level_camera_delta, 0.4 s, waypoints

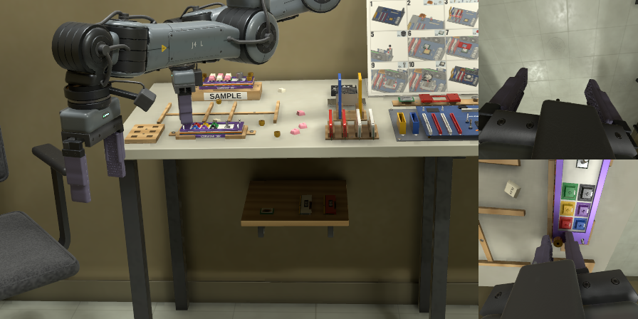R -158 577 1865, 0 100 0, 16 0 -99, 23. L -237 447 1134, 0 100 0, 37 0 93, 94. Base. Camera 616, -2 35 94, 100 5 0

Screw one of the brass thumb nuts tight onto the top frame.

R500499501499403500497 L500500500 B500500500
